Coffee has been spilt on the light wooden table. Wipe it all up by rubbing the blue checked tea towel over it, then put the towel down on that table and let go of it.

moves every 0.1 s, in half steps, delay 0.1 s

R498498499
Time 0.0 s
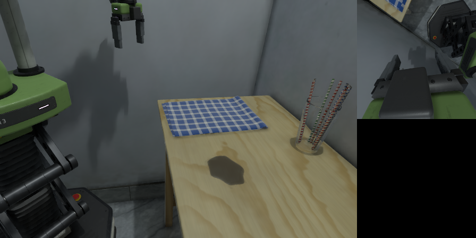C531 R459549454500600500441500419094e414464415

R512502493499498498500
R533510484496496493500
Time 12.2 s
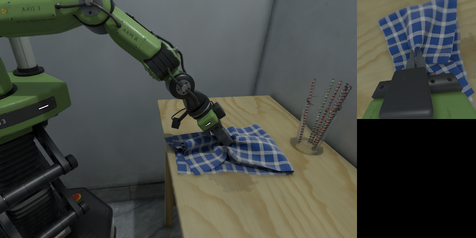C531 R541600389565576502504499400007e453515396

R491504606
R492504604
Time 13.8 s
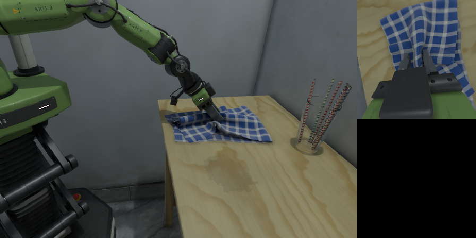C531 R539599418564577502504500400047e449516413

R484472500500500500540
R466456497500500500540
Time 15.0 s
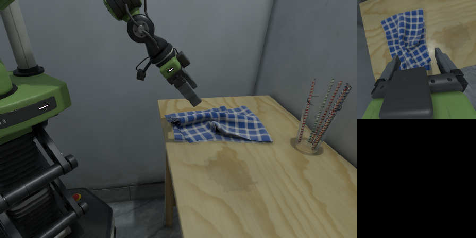C531 R515569397564576503504500400094e434477404

hold
hold
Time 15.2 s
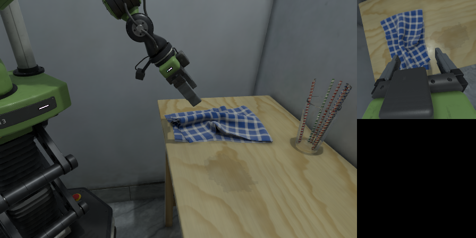C531 R515569397564577503504500400094e434477404

hold
hold
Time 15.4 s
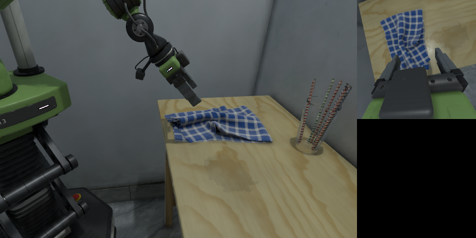C531 R515569397564577502504500400094e434477404

R496496499
hold
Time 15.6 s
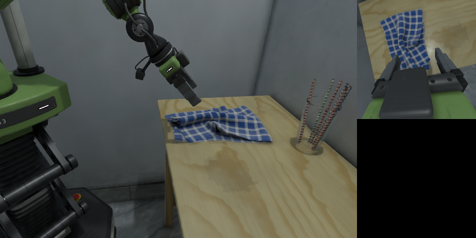C531 R515569397564577502504500400094e434477404

R496494499
hold
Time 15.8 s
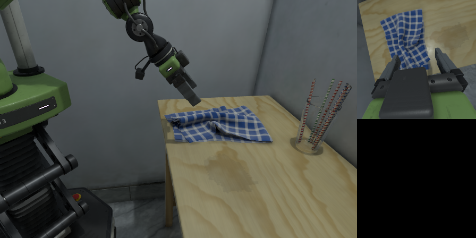C531 R515569397564577502504500400094e434477404

hold
R498498499
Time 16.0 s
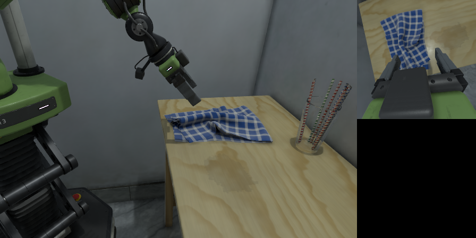C531 R515569397564577502504500400094e434477404

hold
hold
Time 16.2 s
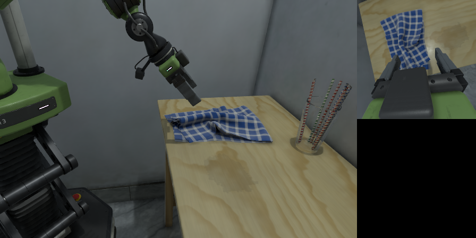C531 R515569397564577502504500400094e434477404

hold
hold
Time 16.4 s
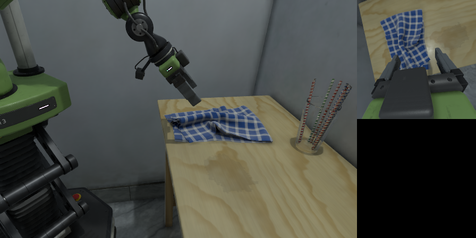C531 R515569397564577502504500400094e434477404

hold
hold
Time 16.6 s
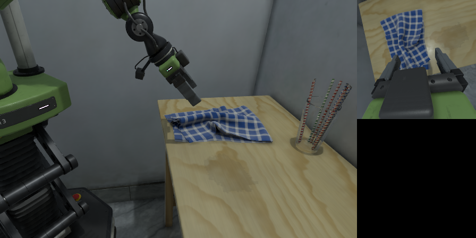C531 R515569397564577502504500400094e434477404

hold
hold
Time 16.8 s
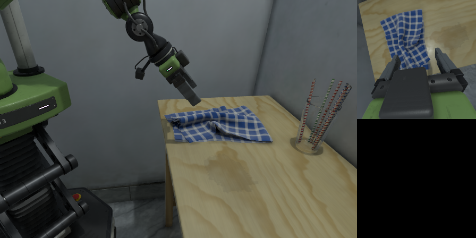C531 R515569397564577502504500400094e434477404

hold
hold
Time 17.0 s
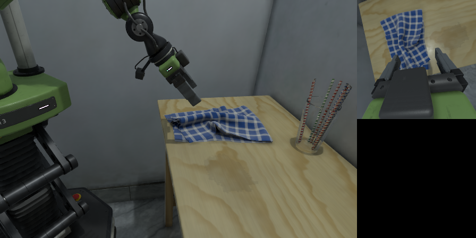C531 R515569397564577502504500400094e434477404

hold
hold
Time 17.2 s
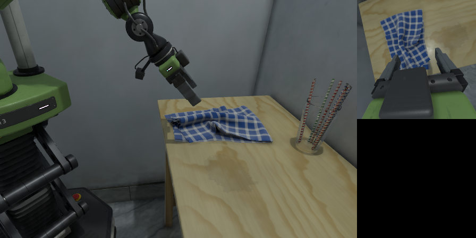C531 R515569397564577502504500400094e434477404

done
